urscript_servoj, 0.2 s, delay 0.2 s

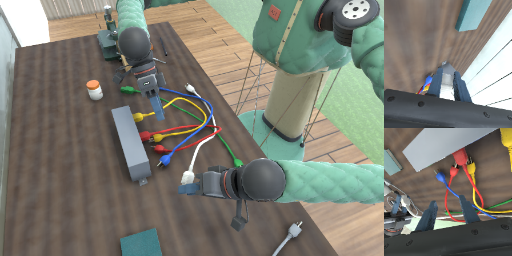R joints 87 21 -80 91 99 -71 91, 801 157 146, -3 50 -86, -40 -80 -45, 46. L joints 56 65 -50 100 99 -52 90, 857 398 105, 51 -60 -62, 70 -13 70, 22. Torso joints 554. Camera 1037 682 712, -37 -56 -74, -84 54 1
servoj([1.5123, 0.3654, -1.3958, 1.5878, 1.7240, -1.2335, 1.5956]) # right
rq_move(149) # right
servoj([0.9737, 1.1408, -0.8712, 1.7434, 1.7194, -0.9097, 1.5715]) # left
rq_move(203) # left
set_torso([0.554])

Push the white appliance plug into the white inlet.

servoj([1.4543, 0.2145, -1.3251, 1.4011, 1.8046, -1.1243, 1.5812]) # right
servoj([0.8389, 1.1600, -0.7630, 1.7188, 1.9569, -0.7143, 1.5233]) # left
rq_move(228) # left
set_torso([0.549])
